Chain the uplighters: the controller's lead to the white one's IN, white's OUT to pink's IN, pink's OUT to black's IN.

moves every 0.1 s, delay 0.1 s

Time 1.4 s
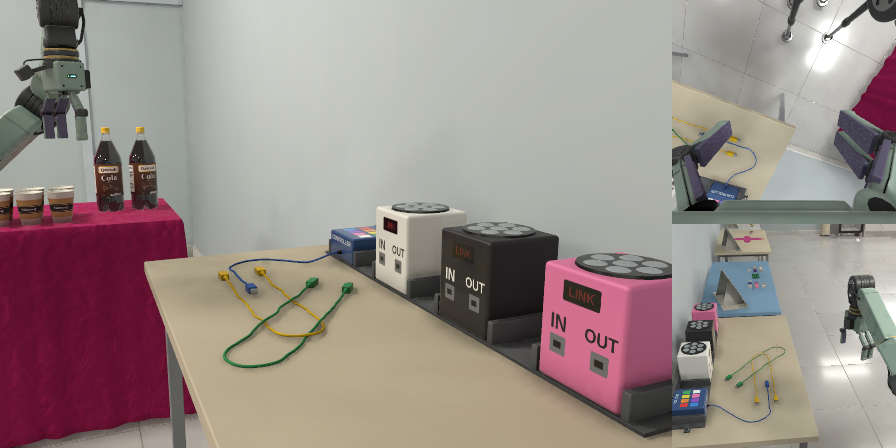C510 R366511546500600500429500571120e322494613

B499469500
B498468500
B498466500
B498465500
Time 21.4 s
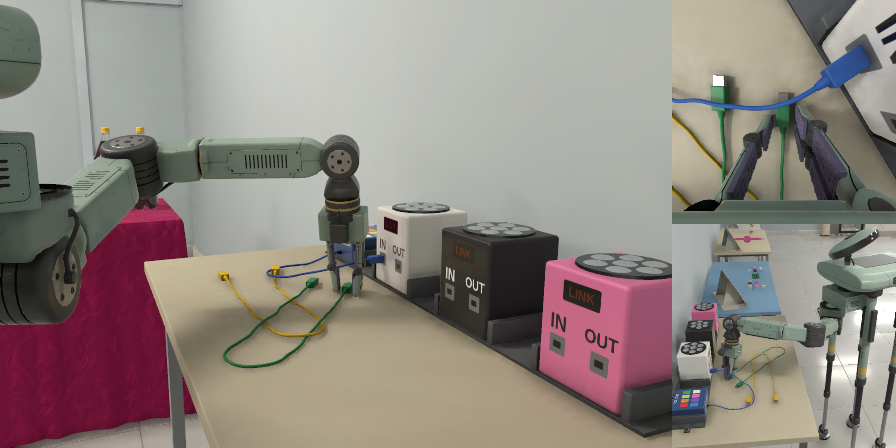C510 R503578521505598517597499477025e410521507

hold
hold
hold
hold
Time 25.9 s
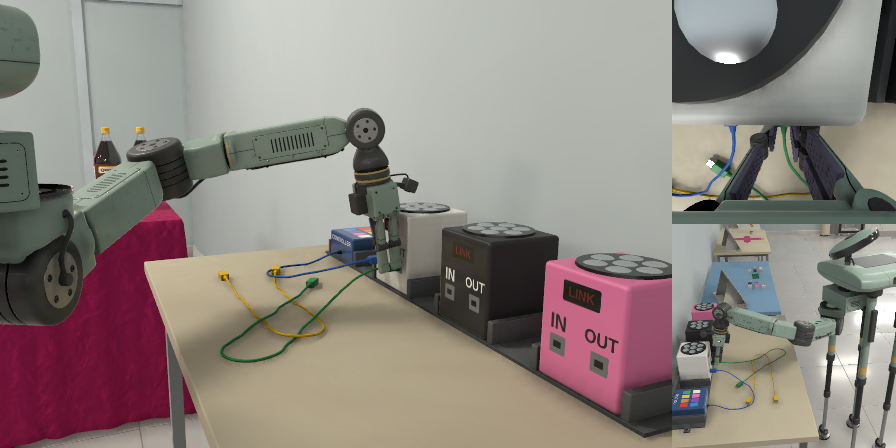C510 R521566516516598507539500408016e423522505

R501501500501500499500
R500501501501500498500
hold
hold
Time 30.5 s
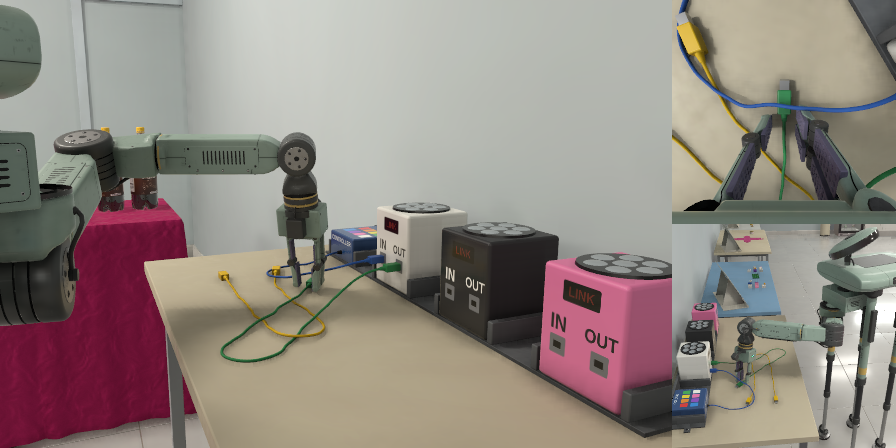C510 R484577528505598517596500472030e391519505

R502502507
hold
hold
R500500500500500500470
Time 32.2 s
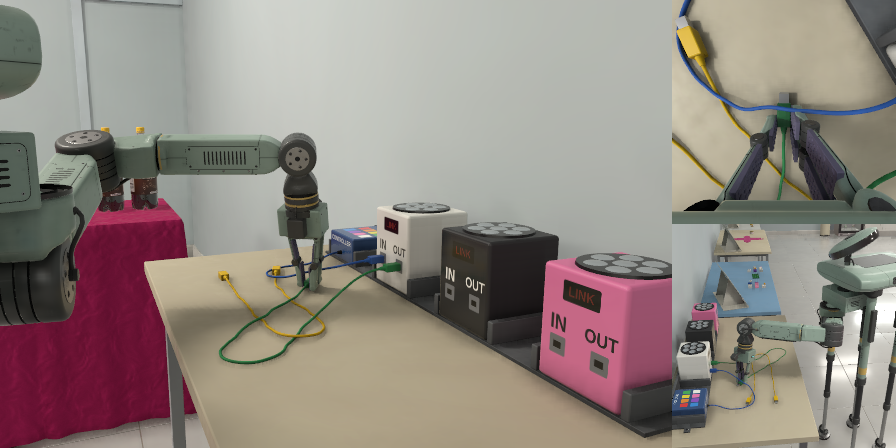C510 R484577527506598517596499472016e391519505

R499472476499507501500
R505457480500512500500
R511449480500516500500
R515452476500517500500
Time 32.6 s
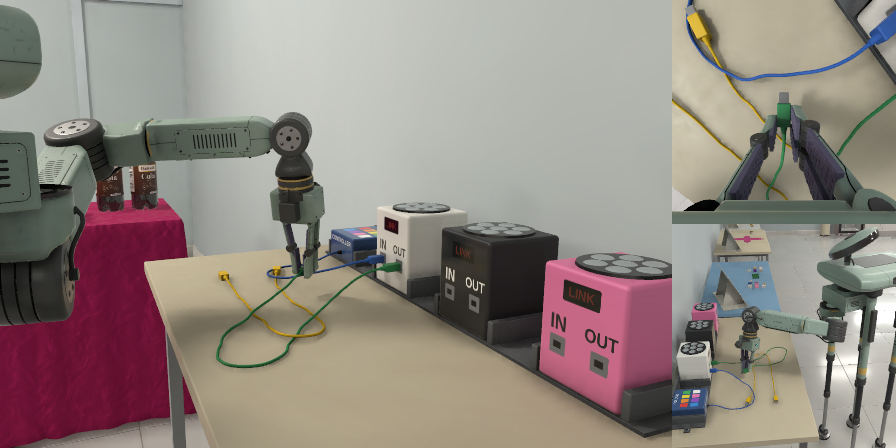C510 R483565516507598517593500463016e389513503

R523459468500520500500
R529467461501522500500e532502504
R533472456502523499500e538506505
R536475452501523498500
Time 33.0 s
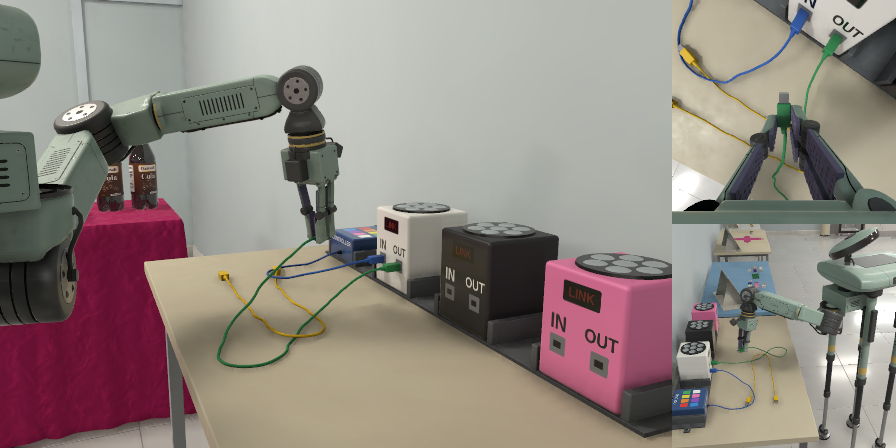C510 R492547503511598515578500438016e398509502

R535480450501520498500
R534485448501518498500
R532493447501515498500
R531499445501513498500e540498491
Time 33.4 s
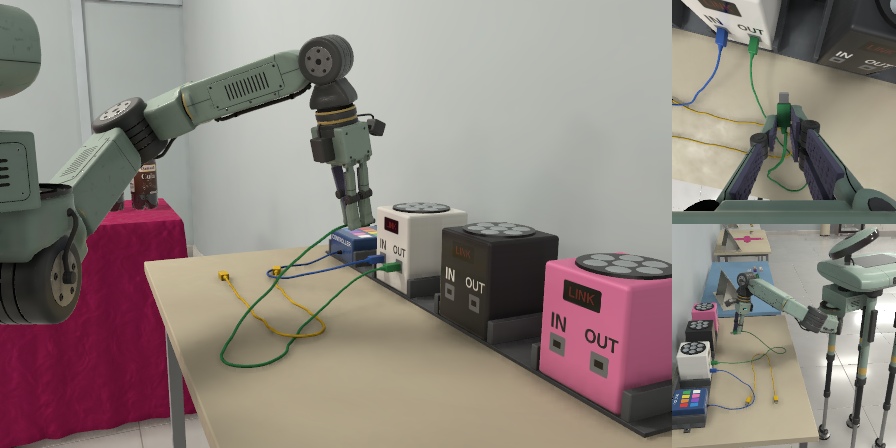C510 R507538482518598512556500417016e414506500

R529507444500509498500e545511493
R527513443500505498500e545511491
R525517445500503498500e540504486
R524518444501502498500e538499482
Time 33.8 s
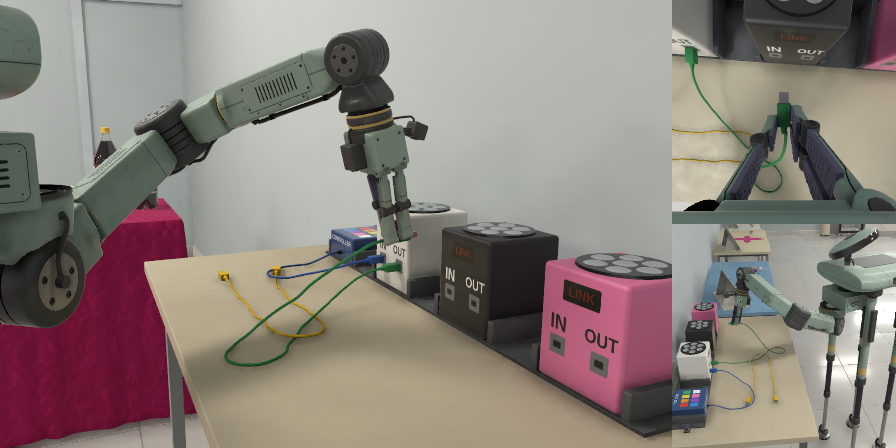C510 R520541458521597511544500410016e433508496

R524519445501502498500e544510481
R525519445500502497500e546515479
R524519448500502498500e541511476
R523518454500502498500
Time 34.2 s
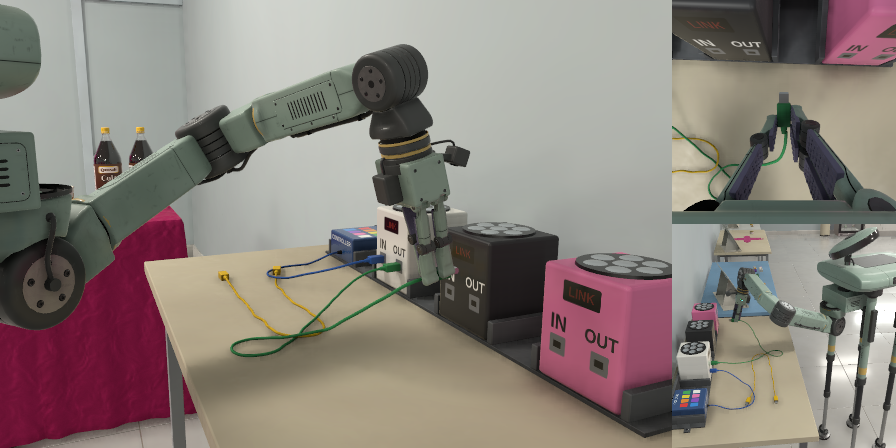C510 R531549435524596511541500409016e452511488

R525519463500501498500
R527521474500501498500
R527521486500501498500
R525520494500500498500
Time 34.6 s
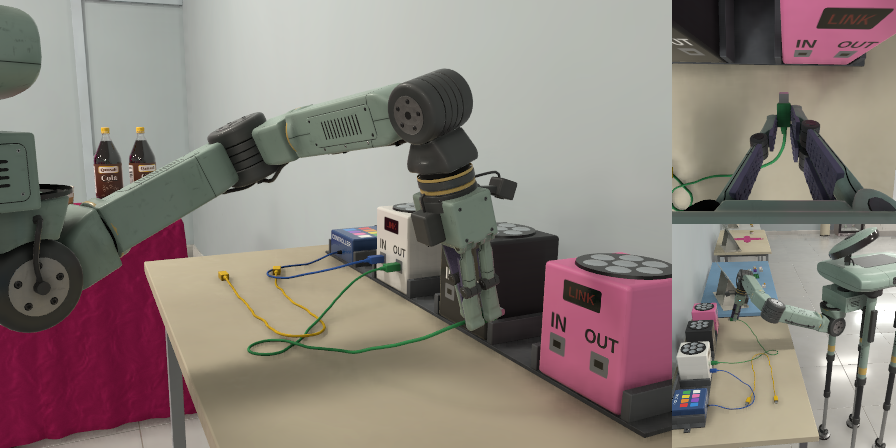C510 R541557418526596512539500408016e465513477

R522517500500500498500
R518514502
R513510503
R509507503
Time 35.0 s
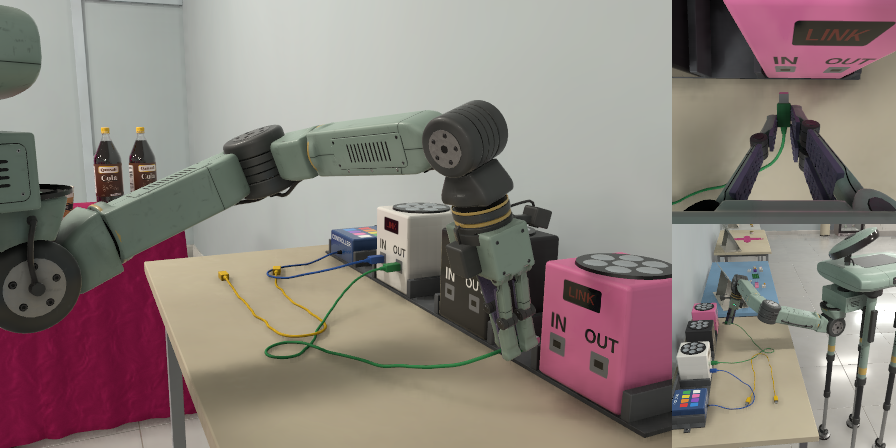C510 R551565417528595512539500408016e471517473

hold
hold
R500500500
hold
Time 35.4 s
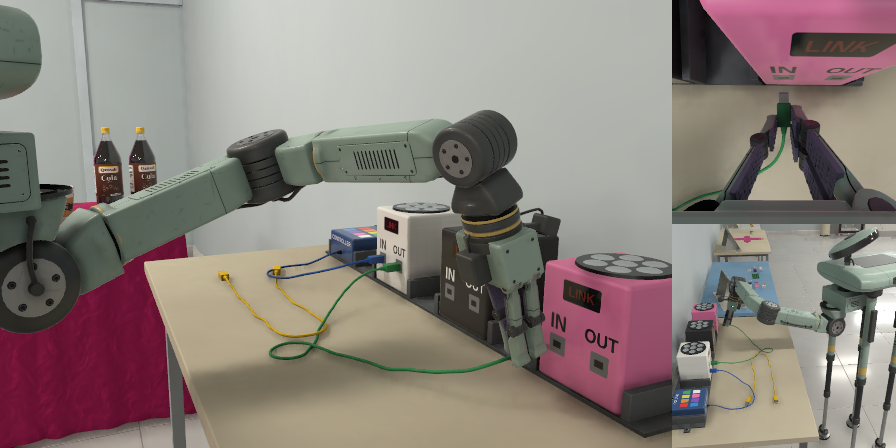C510 R553566418528595512539500408016e471518473

hold
R501500500
R503499501499500502500
R504499502498500504500
R505499503498500505500
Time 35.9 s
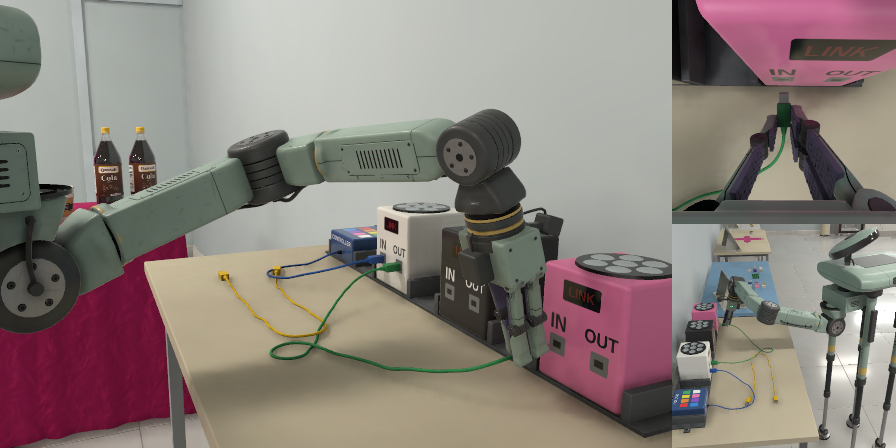C510 R554566418526596511539500408016e472518472

R505499503499500504500
R505499502499500504500
R505499502498500504500
R505499502499500503500
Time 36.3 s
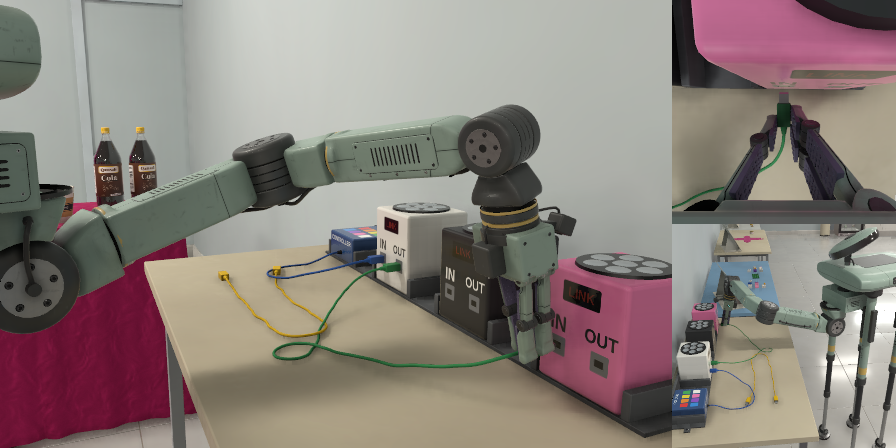C510 R556566419520598508539500408016e474519470

R505499502
R505500502
R505500503
R505500503
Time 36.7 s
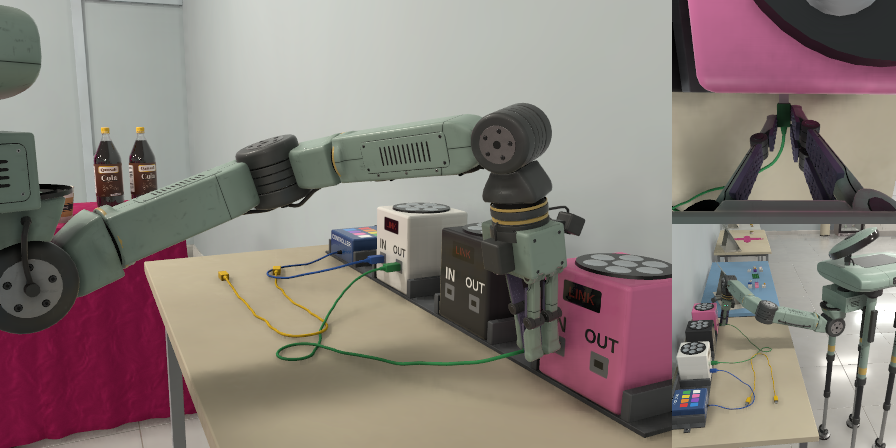C510 R558566420518598508539500408016e476520468

R506500503
R507500503
R507500503
R508500504
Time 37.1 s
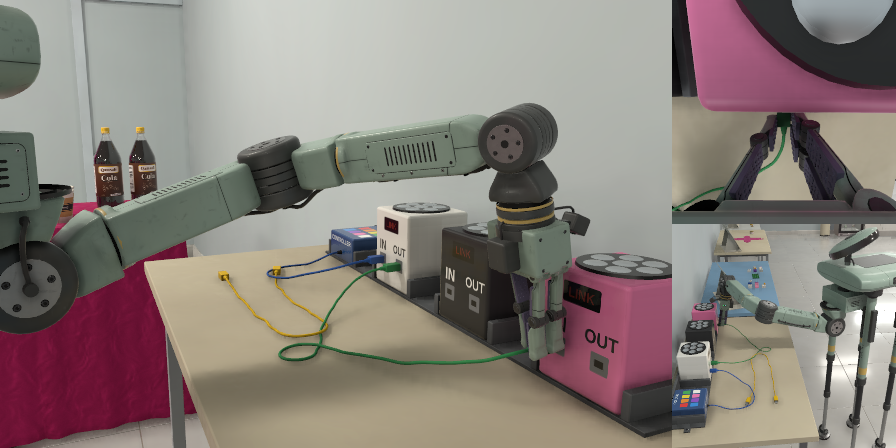C510 R560566420517598508539500408016e476520467

R509500504
R510500504
R509500504
R511500505
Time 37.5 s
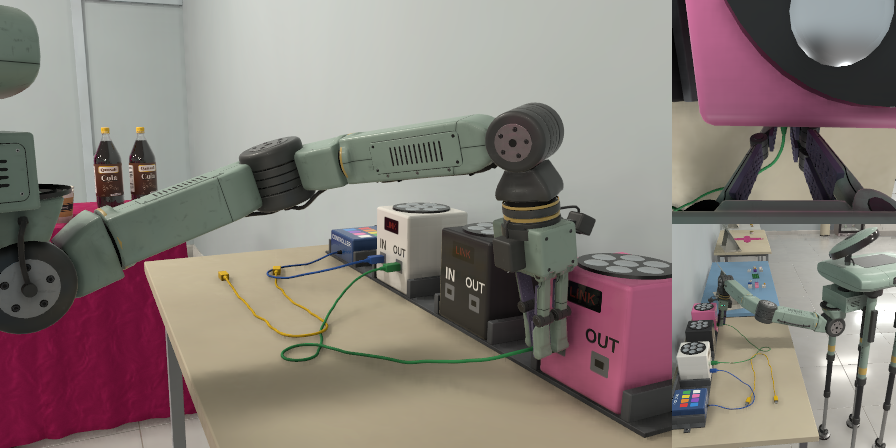C510 R561566421516598507539501408016e477521466

R501501500500500499500
R500501501500499498500
hold
hold
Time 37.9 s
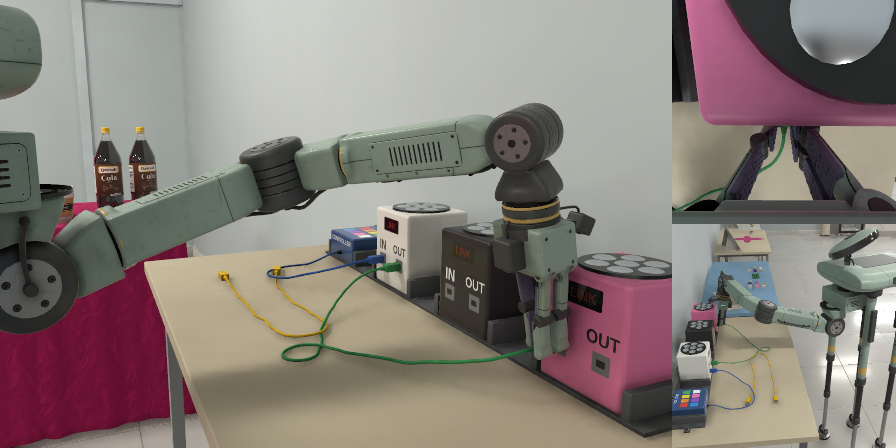C510 R561566421517598507539500408016e477520466

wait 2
R500500501500499499500
R498500500
hold
R498500500501500500500
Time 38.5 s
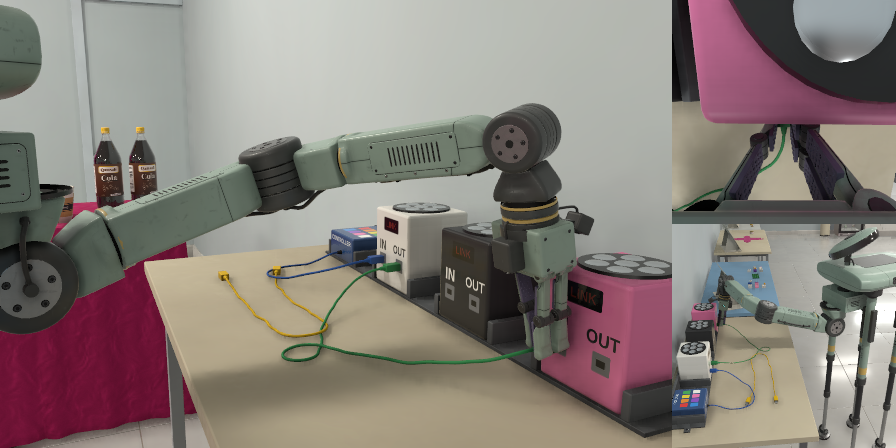C510 R561566421518598507539500408016e477520467

hold
hold
R500500500500500500500
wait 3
R500500500500500500514
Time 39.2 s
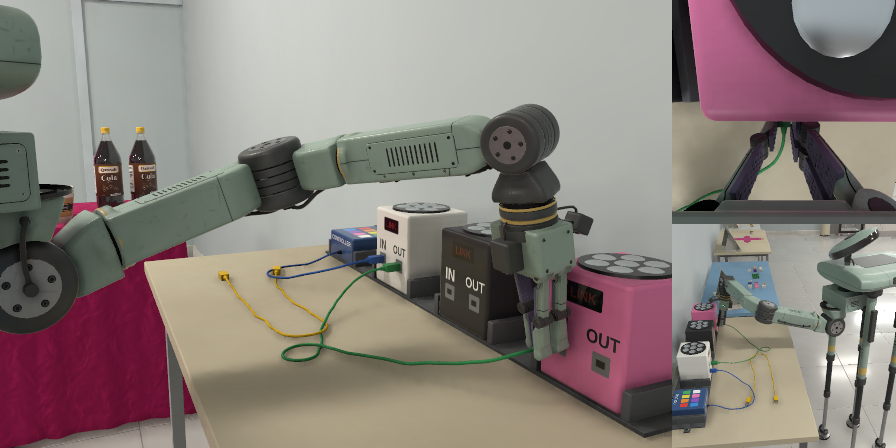C510 R561566421518598508539500408016e477520467

hold
hold
hold
hold
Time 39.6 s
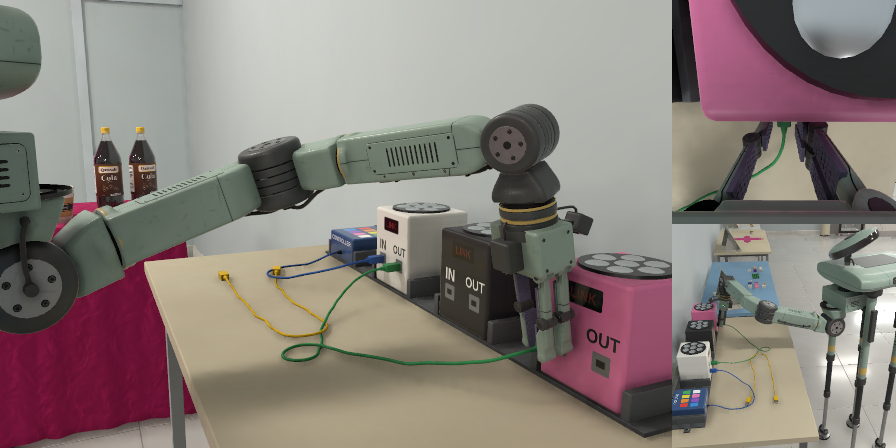C510 R561566421518598508539500408030e477520467

hold
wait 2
R495488498500499501500
R488476496500498501500
R474470492500491500500
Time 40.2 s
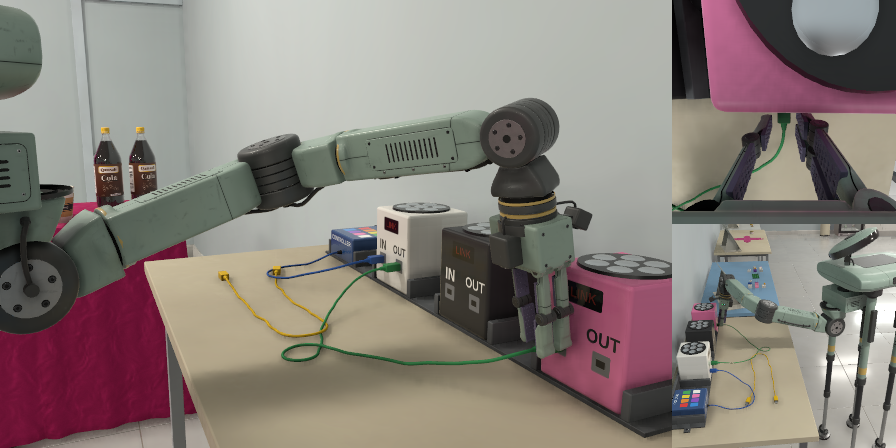C510 R560563420518598508540500408030e476519467

R460472492500483500500
R452481508500479500500
R451491528499478500500
R455500543499480501500
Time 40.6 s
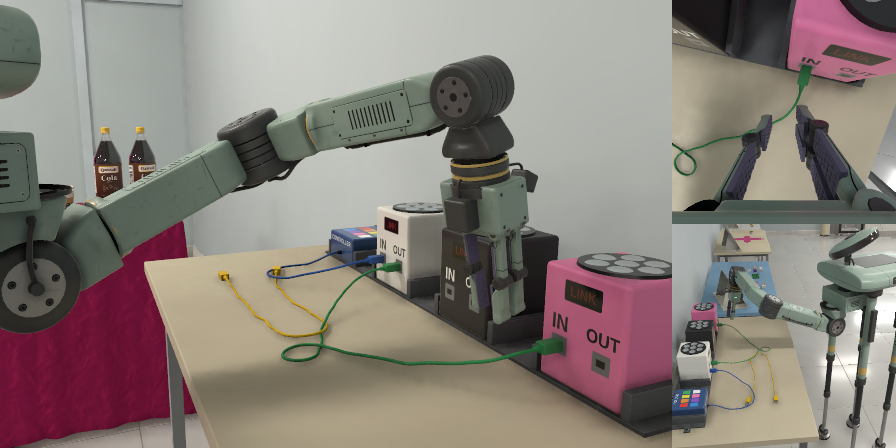C510 R543553421516598512560500420030e469511472

R456503550499481502500
R459503551500483502500e457501535
R459503552500483501500e455502533
R460503551500483501500e453502529
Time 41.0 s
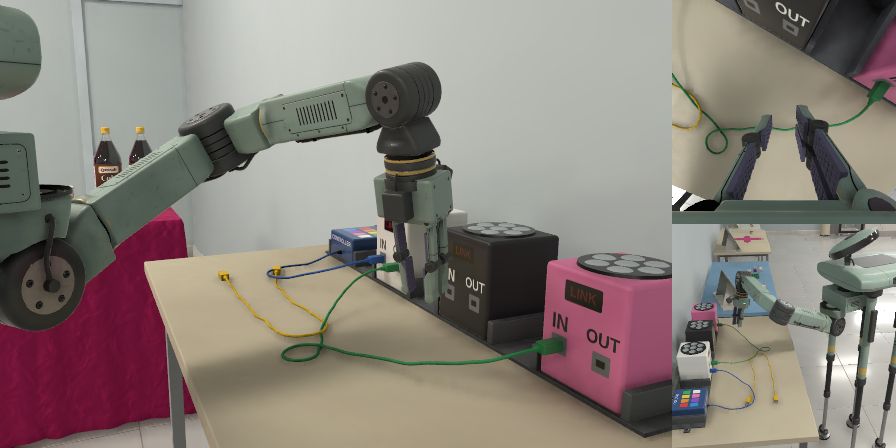C510 R525553441513598515579499439030e451509487

R459503551500483501500e451503526
R459504551499483501500
R459504552499483501500
R459503551500483501500
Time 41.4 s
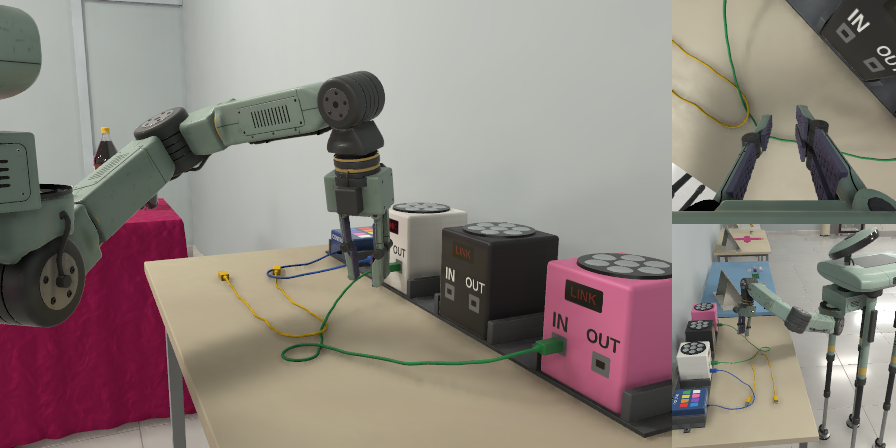C510 R507555463509598517592498460030e429510499

R459503551500483501500
R459503551500483501500
R459503551500483501500e451508505
R459503551500483501500e453510503
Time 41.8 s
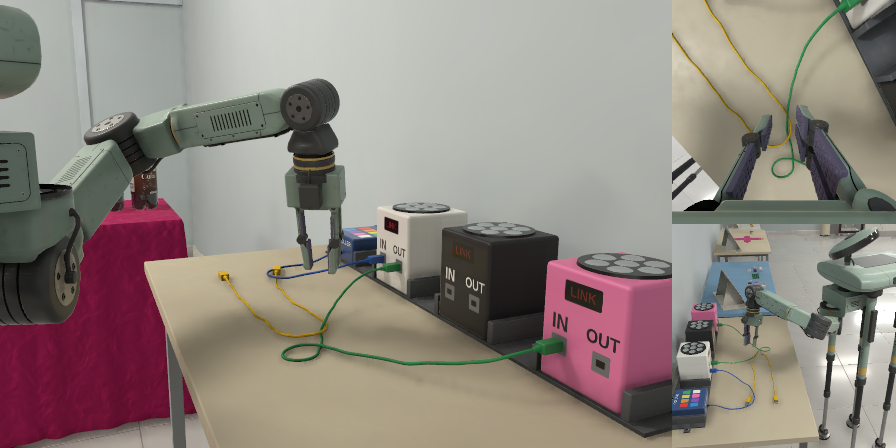C510 R490556484504598518599499484030e407512504

R460503550500484501500e455510500
R460503550500484501500
R459503550500484501500
R460503550500484500500
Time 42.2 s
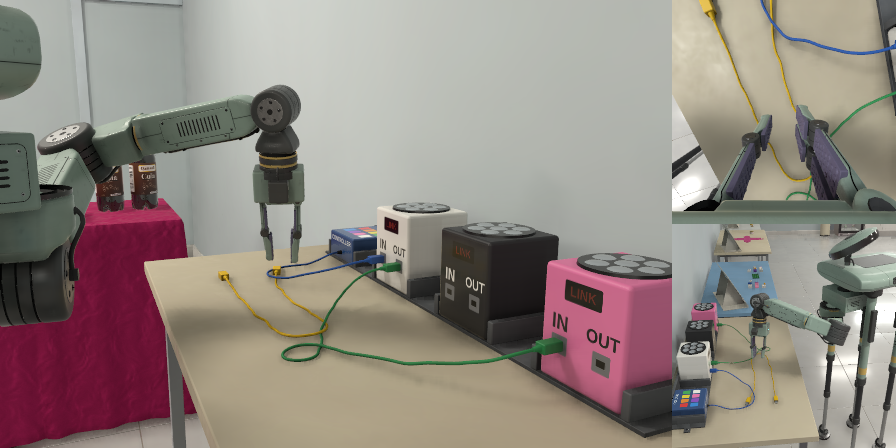C510 R472557505499598517600499508030e387517504

R460503550500483500500
R462503547500484501500e472498490
R464502544501486501500e477491488
R469502539501487500500e482493490
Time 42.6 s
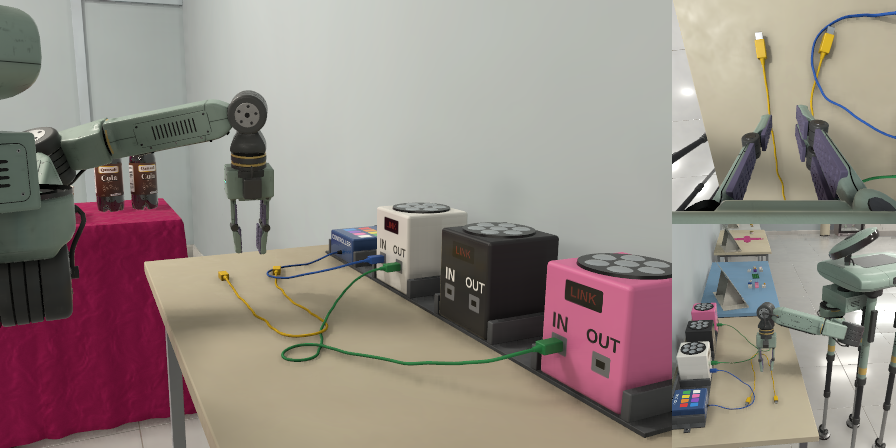C510 R455559525495599516595500531030e373518500

R472503536501488500500
R477506530500491500500
R479508525500492500500
R485512518501494500500
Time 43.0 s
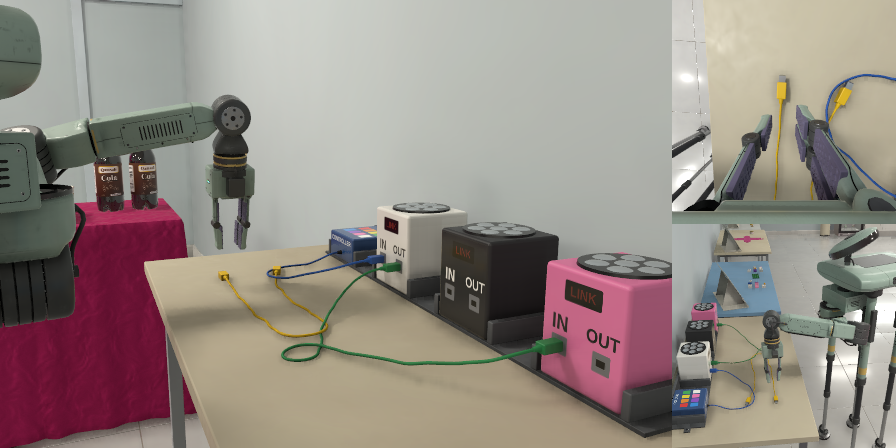C510 R444560540493599515589499546030e367517497

R491514511501496501500
R496514506
R499511502
R500506500
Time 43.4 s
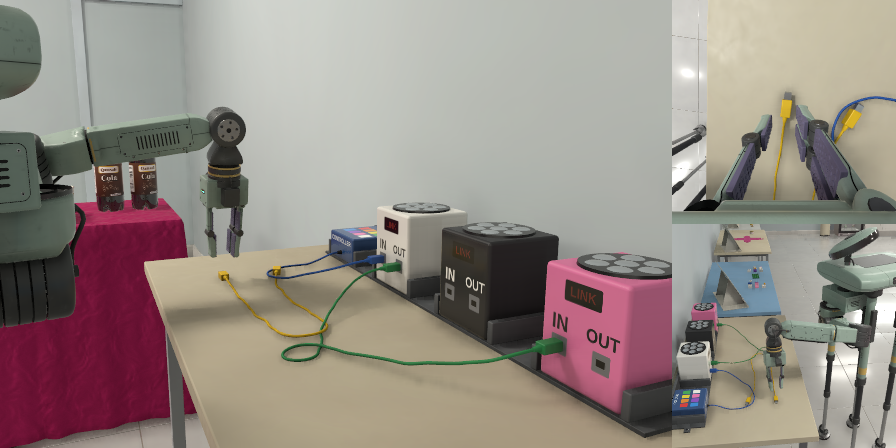C510 R440566544491599515586500550030e365520497

hold
hold
R501508500500504500500
R502516500500508500500
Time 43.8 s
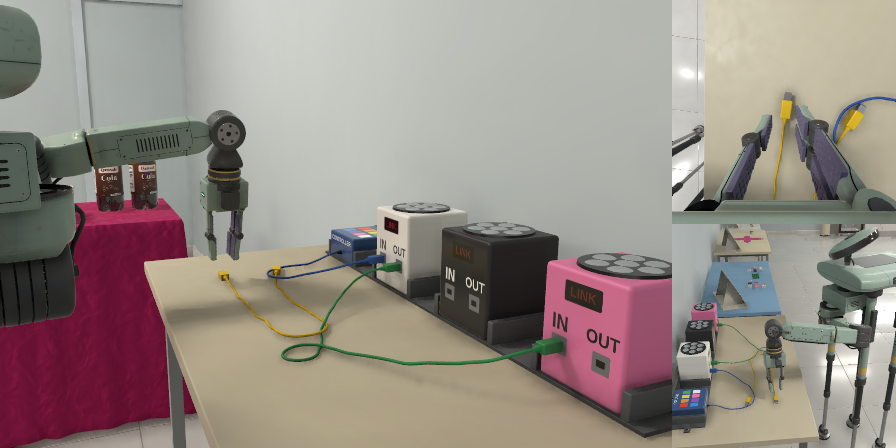C510 R440567544491598515587500550030e364520497

R501521500500508500500
R501520500500506500500
R501516500
R500512500
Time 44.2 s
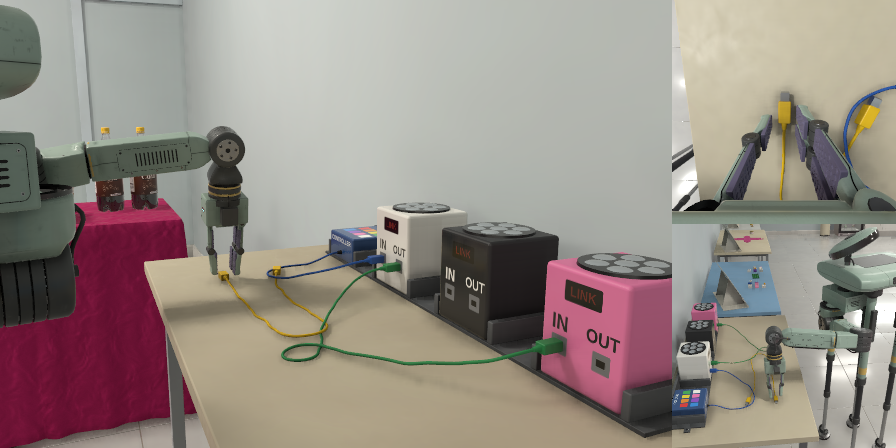C510 R441575544493598516591500541030e363525498

R500506500500501499500
R500502500
R500500500500500500500
R500500500500500500470
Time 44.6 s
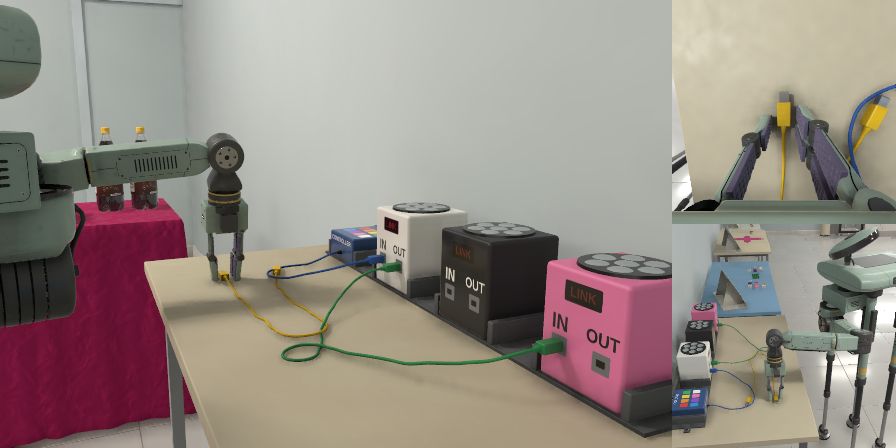C510 R441578544494599516592499540030e362526498

R500500500500500500500
hold
hold
hold
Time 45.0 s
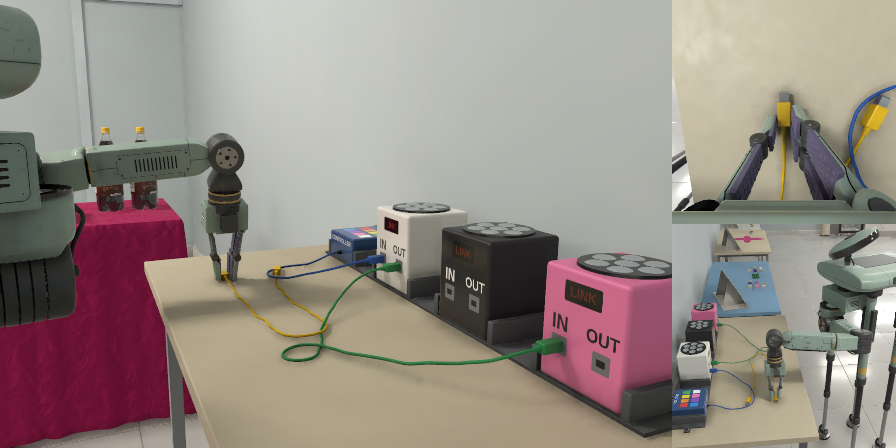C510 R441578544494599516592499540017e362526498

hold
hold
hold
hold
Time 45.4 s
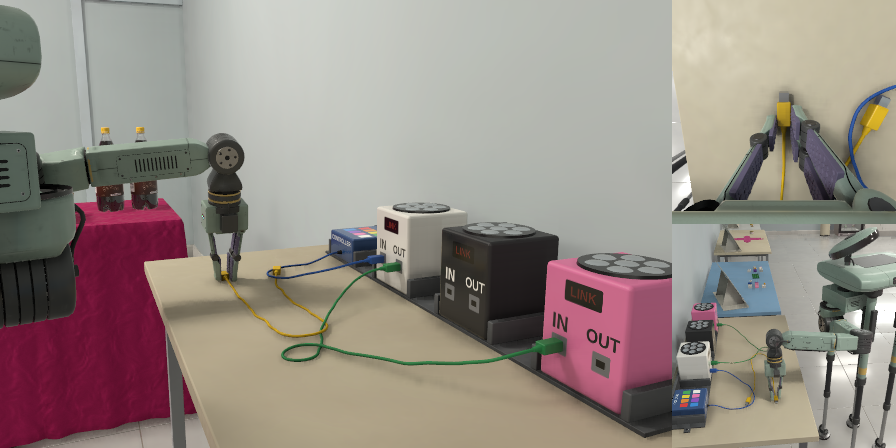C510 R441578544494599516592499540016e362526498

hold
R502488499500501500500
R504475498500502500500
R506462496500505500500
R510454494500507500500
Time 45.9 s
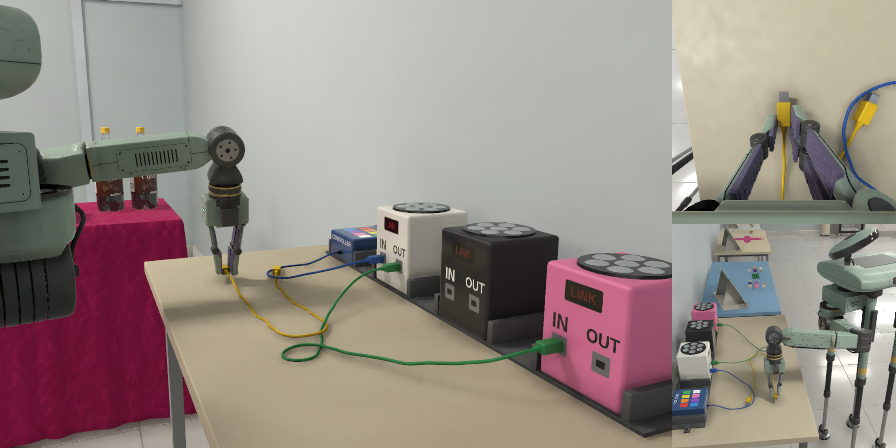C510 R441573544494599516592499539016e363524498

R518452488500511501500
R526454482500515501500
R534460477500519500500e524485504
R540465472500523500500
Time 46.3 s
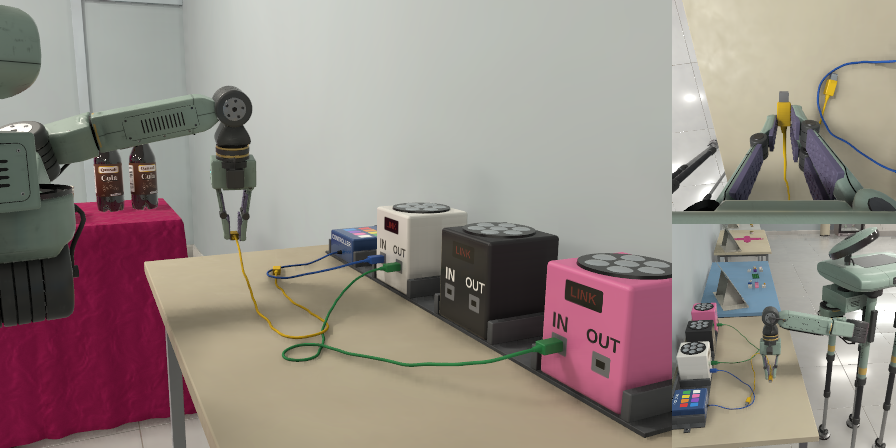C510 R449553539496598517597500524016e369514497

R544468469500525500500
R545470467500525500500
R545473464500526500500
R546476459500527500500
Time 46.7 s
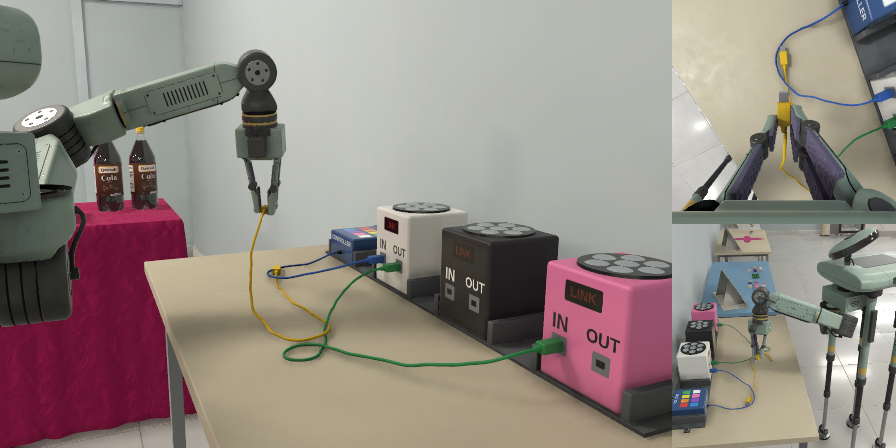C510 R467539526502598518599500489016e382509499

R543482455500527500500
R541486452500527500500
R539492447499527499500e535499502
R537497445499526499500e535502502
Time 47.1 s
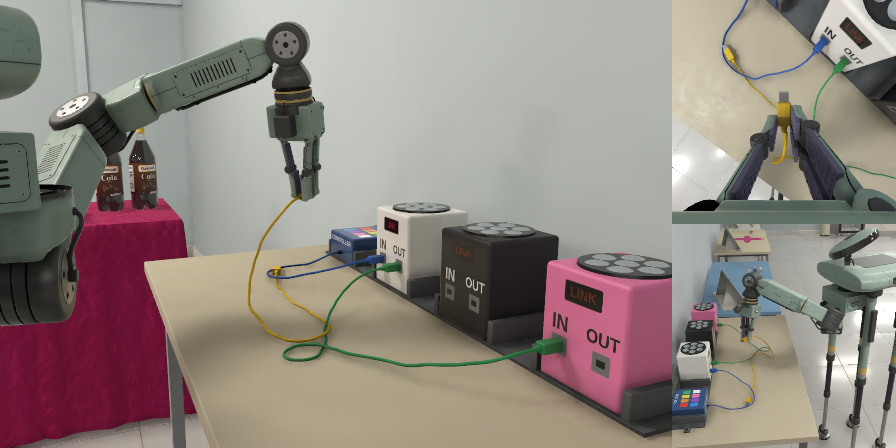C510 R486531507508598516587501450016e397504500

R536500443499526500500
R536501441500526500500
R533504442500523499500
R530507442500521499500
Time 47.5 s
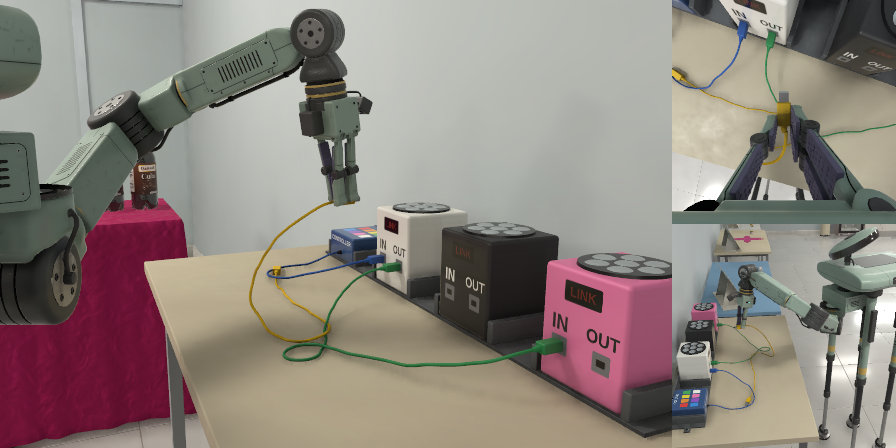C510 R502530483513598511561501421016e413504499

R528510441499518499500
R526512440499515499500
R523515442500512499500e538503488
R521518444500510499500e539506487
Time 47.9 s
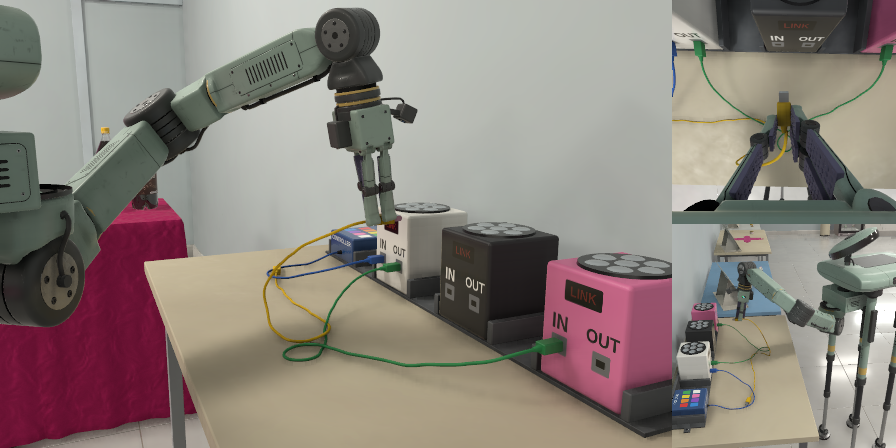C510 R514534458517598507538500407016e429503495

R520520442499509499500e545516487
R519519444500507499500e543515484
R519521442500507499500
R518520442500507499500
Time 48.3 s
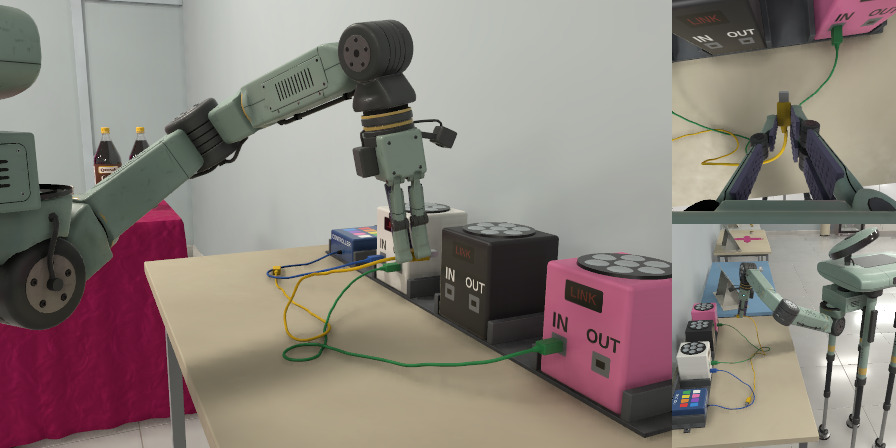C510 R523542434518598505525500403016e448508489

R517518445499507498500
R518518445499507498500
R518516449500506499500
R517514451500506499500
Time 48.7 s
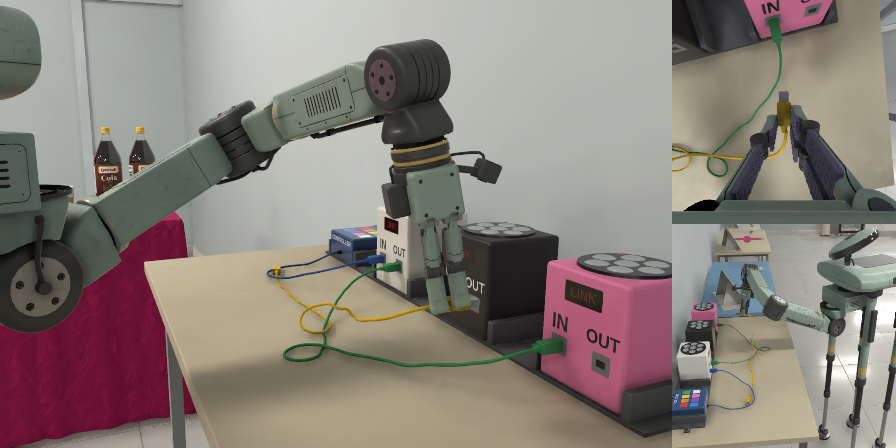C510 R530550410520598503515500401016e463508477

R516510454499505499500
R515508458499504499500
R514506462500503499500e521506470
R514505464500503499500
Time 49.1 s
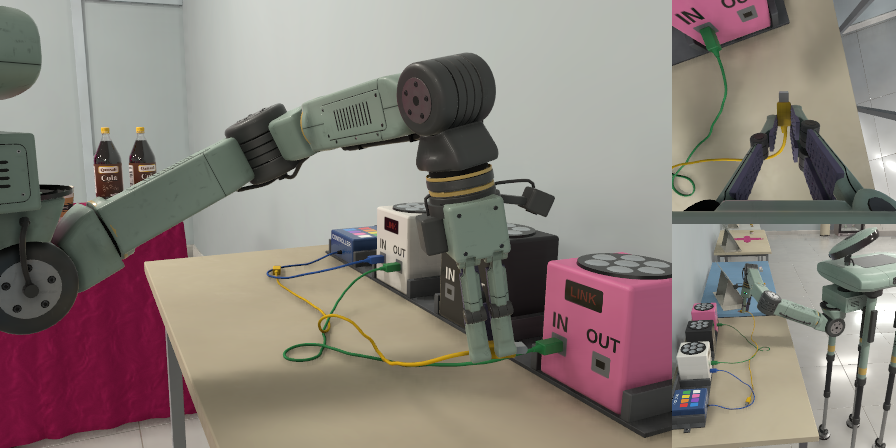C510 R537555390520598502507500400016e475510462

R513504464499503499500
R513503466499503499500
R512502466500503499500
R512503467500503500500
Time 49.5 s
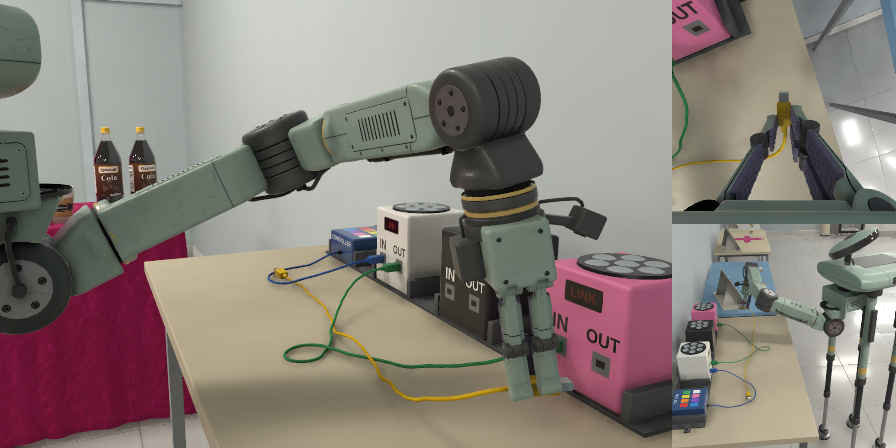C510 R543557375521598501502500400016e482512449

R512503466500503500500
R512503467500503499500
R510502471
R508501478499501499500
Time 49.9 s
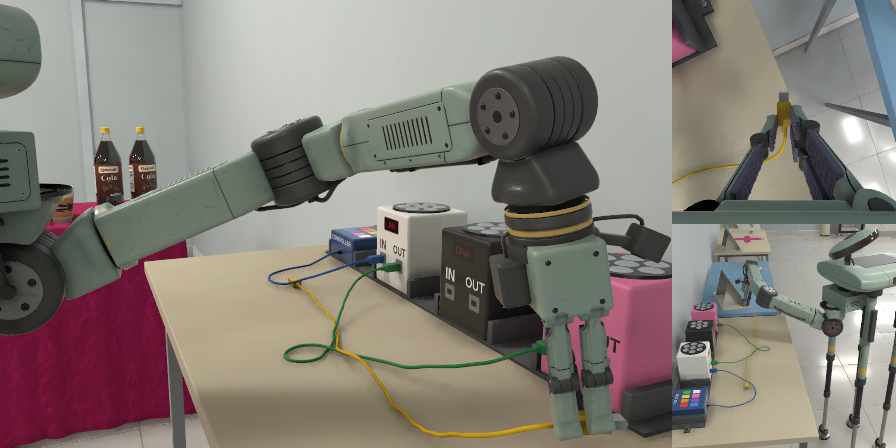C510 R548558360520598500498501400016e487513434

R505501488
hold
R500500500500501500500
hold
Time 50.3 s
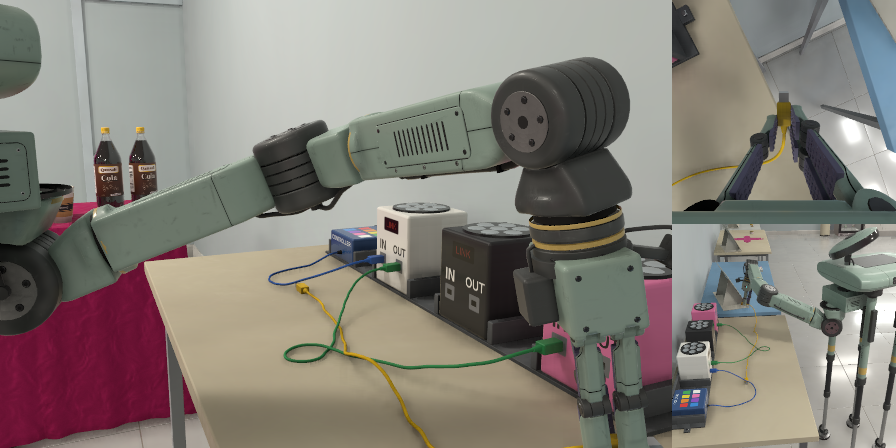C510 R551559354521598499497500400016e488514428

R500499500500500500500
hold
R500500502500499500500
R499501512500497499500
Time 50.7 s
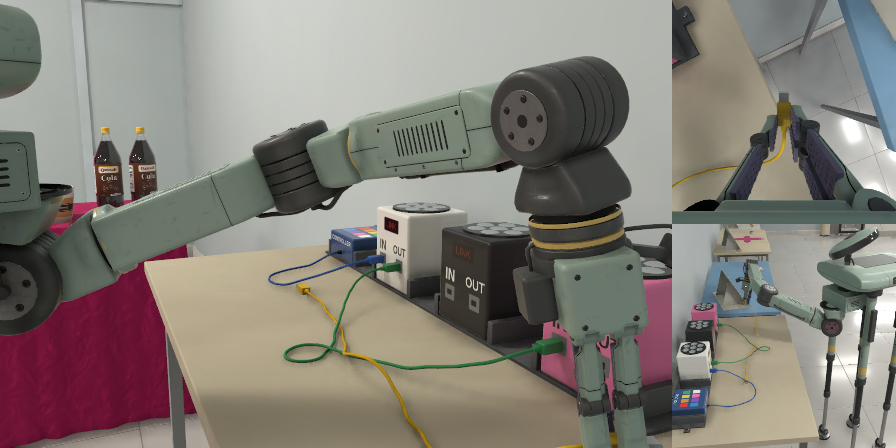C510 R551558354521598499497500400016e488514428

R499503525500493499500
R498504540500489498500
R498505550500486498500
R498505554500485497500e490504543
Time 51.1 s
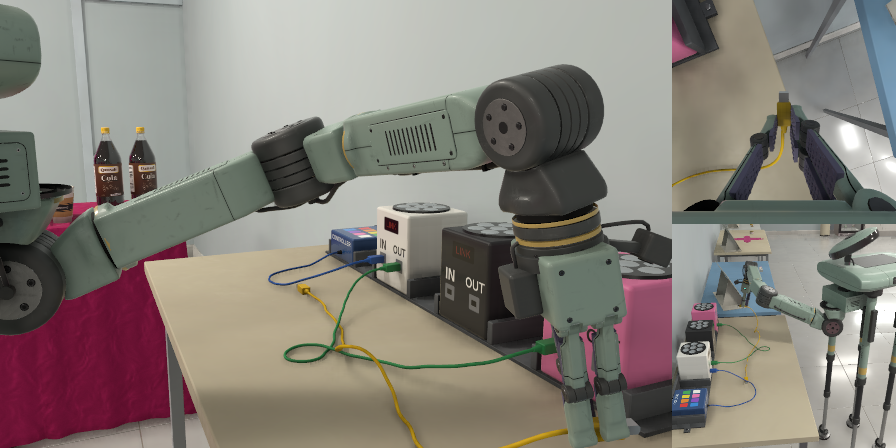C510 R550560364523597502506500400016e486513438

R498505553501485497500e491512540
R501507550501486498500
R505507544501488498500
R511507535501491498500
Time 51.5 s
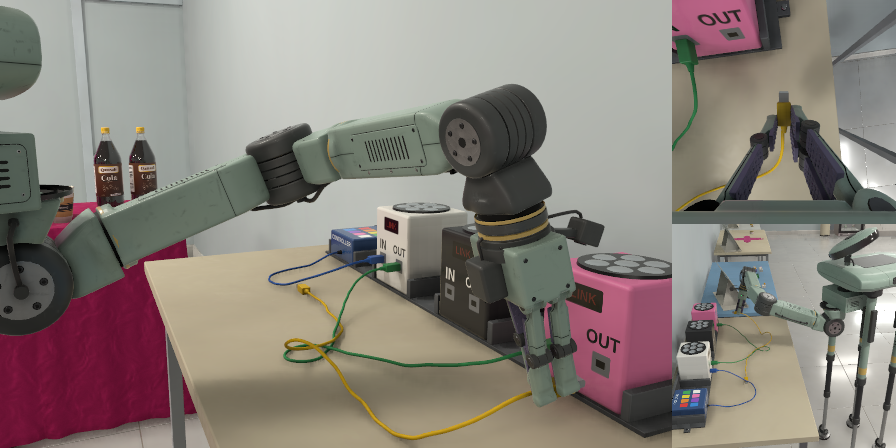C510 R549562387527596507528499404016e481516455

R515507527501493499500
R517507521501495499500
R516506514
R513505509501499499500
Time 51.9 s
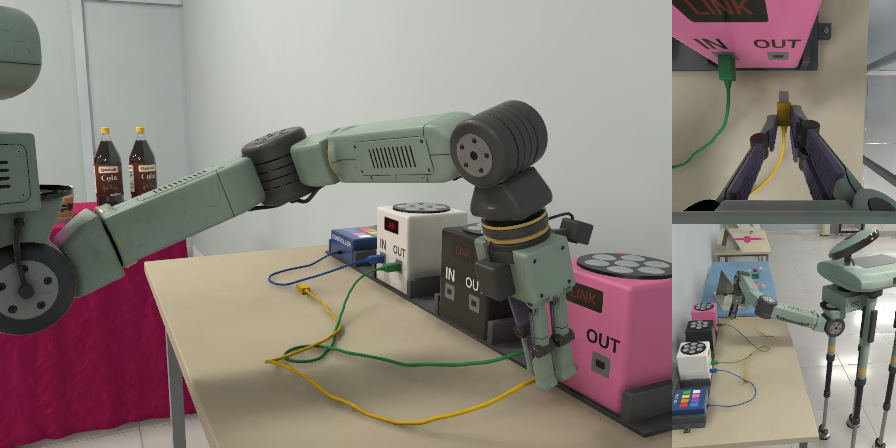C510 R555565399528595511538500408016e479517460

R509503506
R505502503
hold
hold
